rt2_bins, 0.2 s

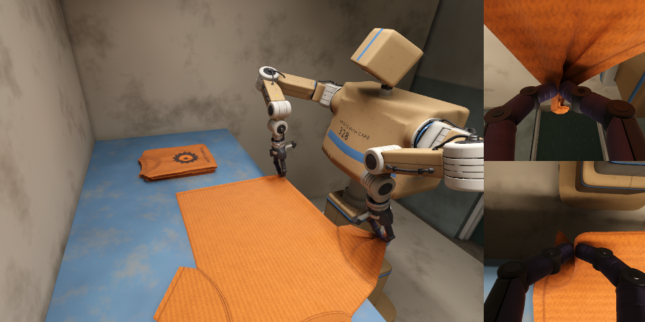R 274 -218 41, -17 0 -99, -1 100 0, 0, tips 0 1 143, 0 17 145. L 165 262 69, -38 0 -93, 0 -100 0, 0, tips 0 2 144, 0 -14 145. Base. Camera 816 703 662, -31 -82 -47, -94 34 4

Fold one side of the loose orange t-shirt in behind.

0 130 128 134 128 128 128 255 128 128 128 128 128 128 132 128 139 127 126 128 255 128 128 128 128 128 128 128 128 128
